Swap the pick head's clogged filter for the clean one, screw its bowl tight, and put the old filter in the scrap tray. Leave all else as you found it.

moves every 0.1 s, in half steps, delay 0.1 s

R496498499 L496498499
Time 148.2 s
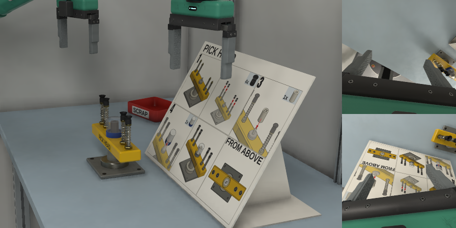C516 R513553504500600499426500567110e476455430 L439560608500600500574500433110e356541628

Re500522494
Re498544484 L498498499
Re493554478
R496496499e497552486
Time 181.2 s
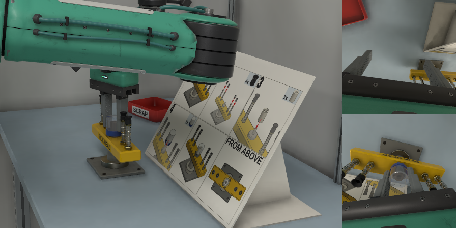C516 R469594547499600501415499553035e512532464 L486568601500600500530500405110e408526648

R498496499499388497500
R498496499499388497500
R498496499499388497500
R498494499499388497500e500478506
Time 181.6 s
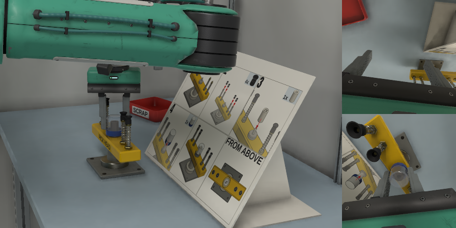C516 R469594547499600500403499474035e512530465 L486567601500600500530500405110e408526648

R498494499499386497500
R498494499499386497500
R496494499501386498500
R496494499501386498500e498486506
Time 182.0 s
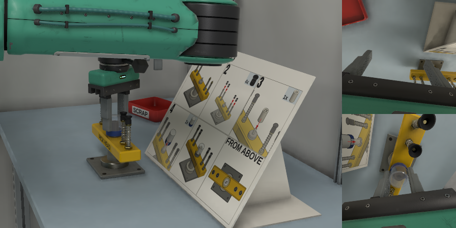C516 R469594547499600500465500406035e512527465 L486568601500600500530500405110e408526648

R496494499501388498500
R496494499501390498500
R496494499501390498500
R496494499501398498500
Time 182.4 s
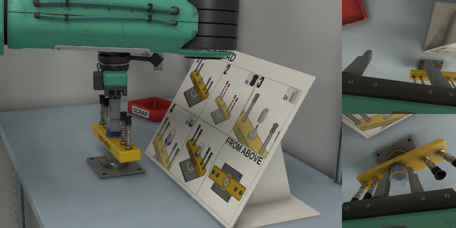C516 R469594547499600500535500406035e512525466 L486568601500600500530500405110e408525649

R496492499501414498500
R496494499501438498500
R499496497500462500500e501492503
R501496498500482500500
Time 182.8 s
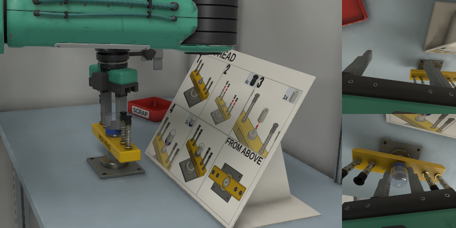C516 R469593547500600500575500433035e512523466 L486568601500600500530500405110e408526648

R499492497
R499490497
hold
hold
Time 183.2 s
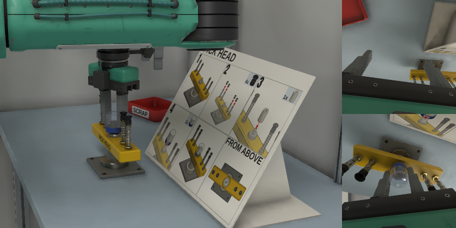C516 R469592547500600500576500435035e512522466 L486567601500600500530500405110e408527648

hold
R499476497500504500500
R497454497500510500500
R497444497500514500500
R497448497500514500500
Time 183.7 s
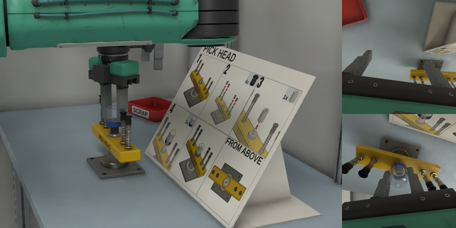C516 R469584547500600500572500431035e512518466 L486568601500600500530500405110e408527648

R499468497500510500500
R499488497
hold
hold
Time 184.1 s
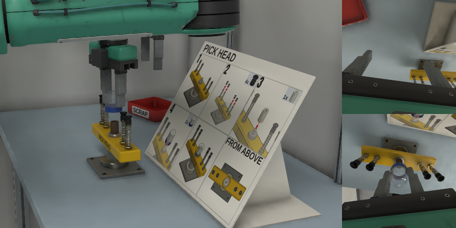C516 R469580547500600500569500428035e512516465 L486568601500600500530500405110e408527648

R506482472
R515466444500498500500 L497498492500500500490
R525452417e522472414 L489502466499498502500
R529450402500496500500e519468400 L480506435498496506483
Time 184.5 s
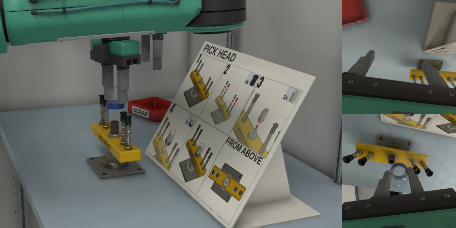C516 R472574537500600500570500428035e515513455 L485568599499600500531500405100e409526648

R533460391500496500500e514474385 L470510405496496509500
R533478384497496501500 L462514387496494511483
R532496392 L460514380495494513500
R527510406500498500500 L460514380495494513485
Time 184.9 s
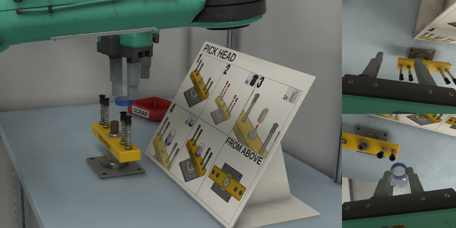C516 R479569514500600500571500430035e517510430 L478571577492600497534500406066e419529644

R524516421500496500500 L461514384495494513500e569510464
R517514438 L462514391496496511489e570512458
R509510465 L466514404496496511500e562518460
R502504488 L472516421496496509500e549522467
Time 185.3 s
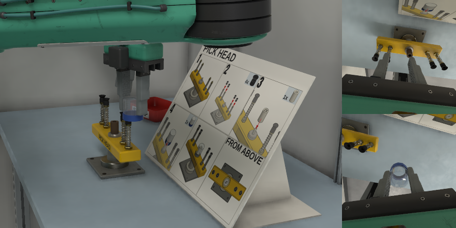C516 R483572501500600501573501431035e515513415 L471574553483598494538501407040e433532636

R498498499 L482520451
L488524474497498501500
L494516489
L497504497498500499503
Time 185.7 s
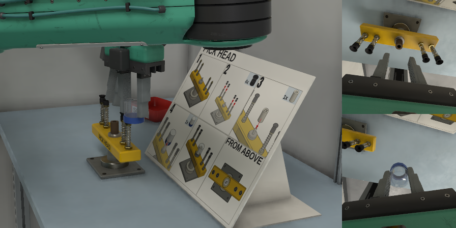C516 R483572501500600500573500431035e515512414 L468579546481598492539500408040e438536633

hold
L498498499500500500495
hold
hold
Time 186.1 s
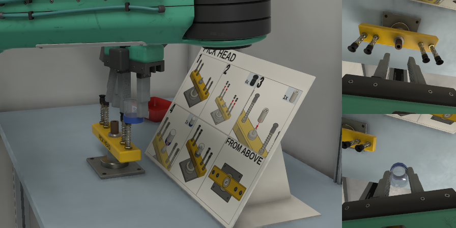C516 R483572501500600500573500431035e515512414 L468579546481598492539500408038e438536633

hold
hold
hold
R497500501 L499500502
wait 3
L498522499
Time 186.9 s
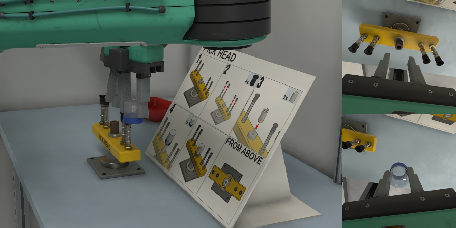C516 R483573501500600500573500431035e515513415 L468579547481598492539500408038e437536633

L499544502
L499554504
L499548504
L498538499
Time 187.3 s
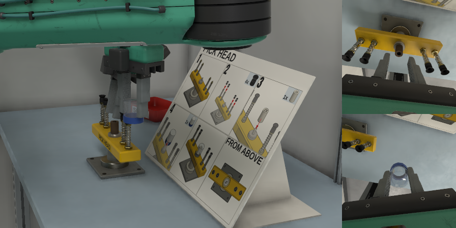C516 R483573501500600500573500431035e515513415 L468588547481598492539500408038e435541633

L498526499
L498514499
hold
R498498499
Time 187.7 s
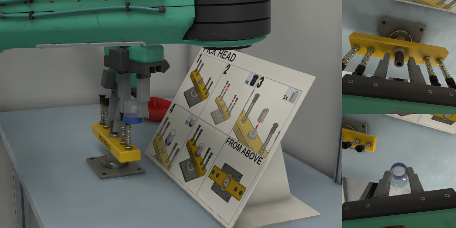C516 R483573501500600500573500431035e515513415 L469593547481598492539500408038e435543633

L499498497500500500462
hold
L498498499
hold
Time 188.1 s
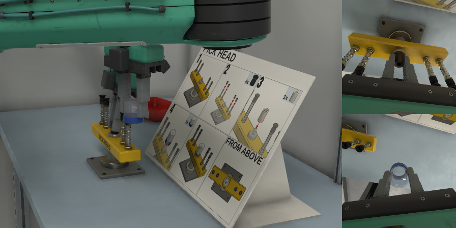C516 R483572501500600500573500431035e515513415 L469593547481598492539500408017e435543633

hold
hold
L498480499
L498460499
L499446497
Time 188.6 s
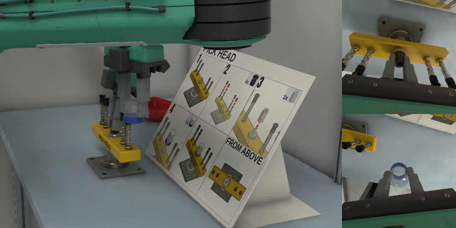C516 R483572501500600500573500431035e515512415 L469589547481598492539500408017e435541633

L497444497
L498462499
hold
hold
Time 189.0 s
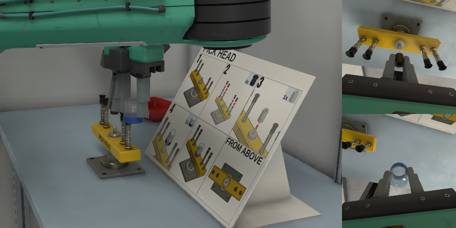C516 R483572501500600500573500431035e515513415 L468582547481598492539500408017e436538633

hold
L509502527
L520506559e461492528
L530510591e445488537
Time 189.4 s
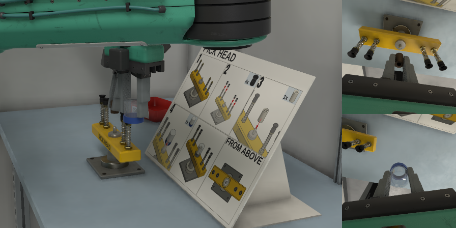C516 R483573501500600500573500431035e515513415 L470582551481598492539500408017e432537636

L534512607e442490536
L539514616e443494532
L539514616e452494525
L539514616e461492519
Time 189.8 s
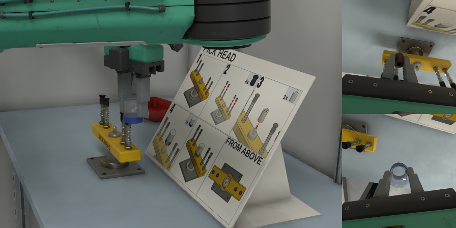C516 R483573501500600500573500431035e515513415 L479586577480598491539500408017e420535643

L537512617
L532512619
L523514620
L513514623
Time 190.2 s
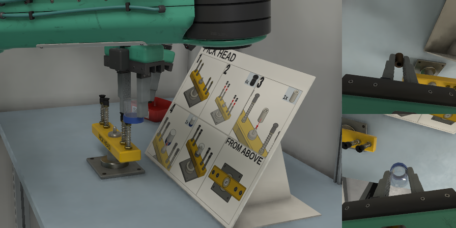C516 R483572501500600500573500431035e515512415 L486589600480598491539500408017e412534646

L505514622
L499514621e473494509
L498514623e480488507
L498512623
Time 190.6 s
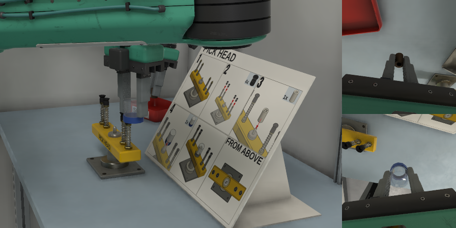C516 R483572501500600500573500431035e515512415 L487592627480598491539500408017e406533649

L497514621
L497526610
L498542595
L499558559
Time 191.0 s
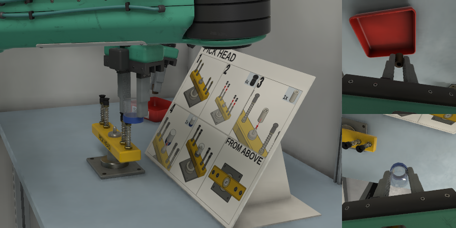C516 R483572502500600500573500431035e515513415 L486598654480598491539499408017e405534649

L499566525
L499558504
L499542497
L500522496
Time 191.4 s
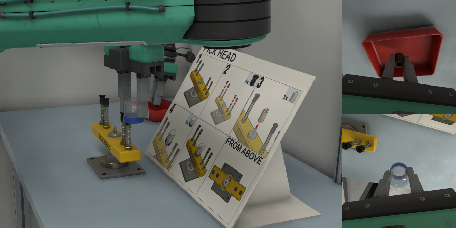C516 R483572501500600500573500431035e515513415 L486611658480598492539500408017e407539647

L500506496
hold
hold
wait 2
L500496496
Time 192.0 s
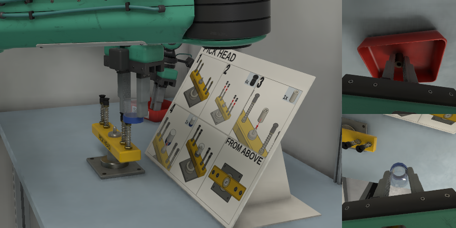C516 R483572501500600500573500431035e515513415 L486612658480598492539500408017e407539647

hold
L500496496
hold
hold
hold
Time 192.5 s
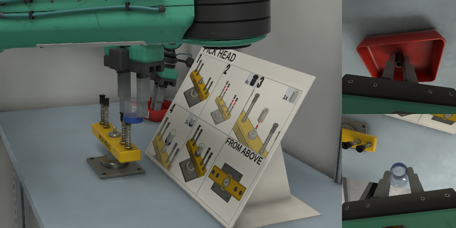C516 R483572501500600500573500431035e515513415 L486612658480598492539500408017e407539647

L499498497501500498521
hold
hold
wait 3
L499464497e506484502
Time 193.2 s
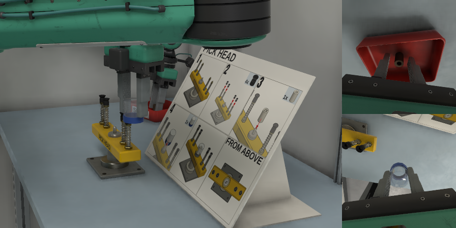C516 R483572501500600500573500431035e515513415 L486612658481598492539500408038e406539647

L503432493e505472504
L521418467500492500500
L544426440500482500500
L566444416499476502500
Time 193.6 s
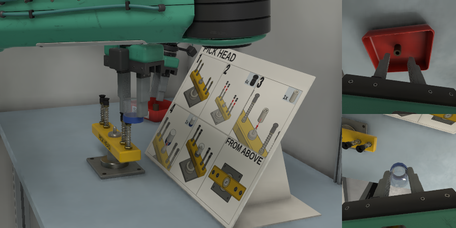C516 R483572501500600500573500431035e515512415 L490599653482598491543500410038e409534647

L576464403499474502500
L577476399500472500500e576502469
L577478399500470500500e580498464
L576478401500470500500e578502459
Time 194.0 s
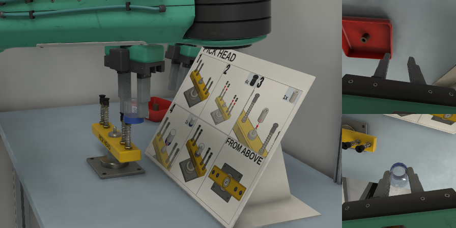C516 R483573501500600500573500431035e515512415 L506592634483598488560500420038e424534641

L578482397500472500500e578504453
L580490398501472498500e582502448
L579502400501470498500
L573516404500472500500
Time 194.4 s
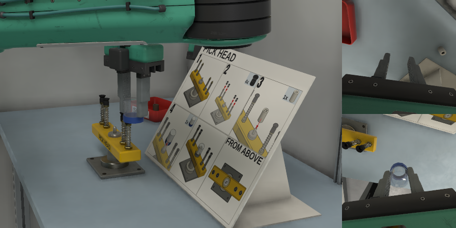C516 R483573501500600500573500431035e515512415 L523590612486598485576501435038e440535631

L566526412500474500500
L556530425501478498500
L546530441499482497500
L530530460499486497500
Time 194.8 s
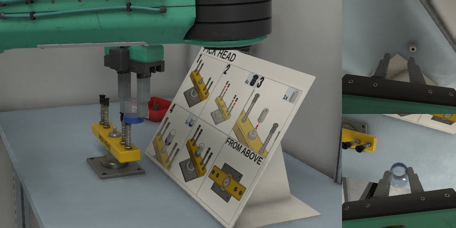C516 R483572501500600500573500431035e515512415 L538596593489598482587501451038e452539619

L518526475501492498500
L506514489
hold
hold
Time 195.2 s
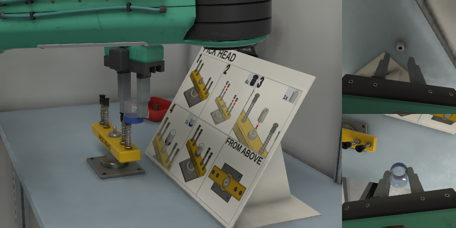C516 R483572501500600500573500431035e515512415 L541600590490598482589500454038e454541616

hold
hold
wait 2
L497498501
hold
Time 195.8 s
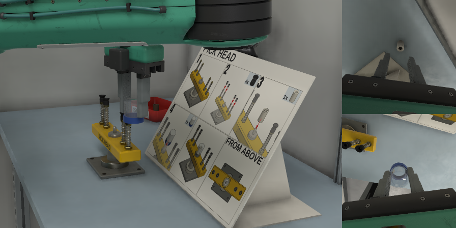C516 R483572501500600500573500431035e515512415 L541600590490598482589500454038e454541616

hold
hold
L499520497
L501542498e508514484
L501550498
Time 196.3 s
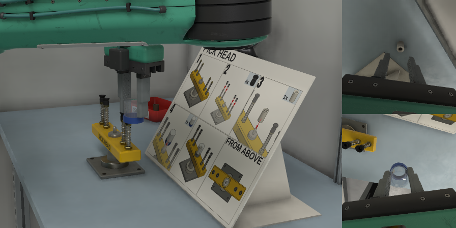C516 R483572501500600500573500431035e515512415 L541603590490598482589500454038e454542615

L500542500
L499534497
L498524499
hold
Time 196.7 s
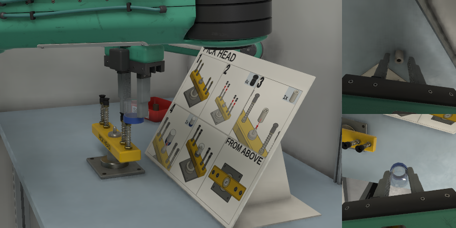C516 R483573501500600500573500431035e515512415 L541612590490598482589500454038e455546613

hold
L498498499
L498498499500498500462
hold
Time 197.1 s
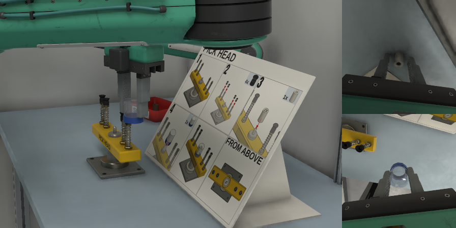C516 R483572501500600500573500431035e515512415 L541614590490598482589500455038e455546613

L496496499500500500500
hold
hold
L498498499
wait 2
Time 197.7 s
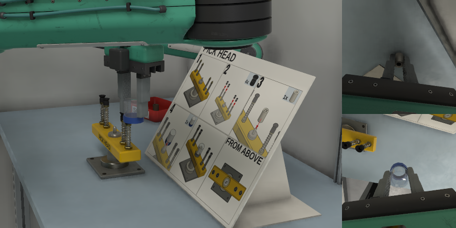C516 R483572501500600500573500431035e515512415 L541613590490598482589500455017e455546613

L498482499
L498464499
L498454499
L496460499
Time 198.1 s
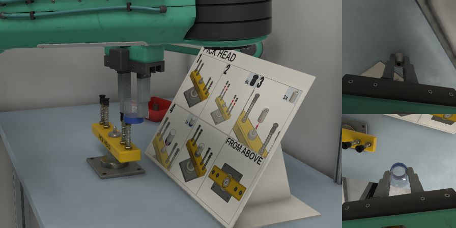C516 R483572501500600500573500431035e515512415 L541608590491598482589500455017e455544614

L496474499
hold
hold
L498498499
L498492499
